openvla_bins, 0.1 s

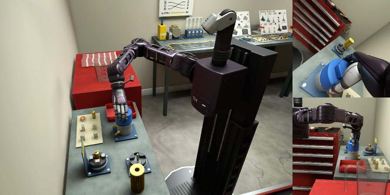R -109 72 974, -1 85 53, 25 51 -82, 75, tips 13 -3 105, 18 85 105, 4 84 106, -10 80 102, -23 81 89. Base. Camera 703, 0 -85 -53

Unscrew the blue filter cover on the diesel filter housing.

128 128 128 128 92 105 190 128 128 128 128 128 128 128 128 128 127 127 129 128 128 128 128 128 128
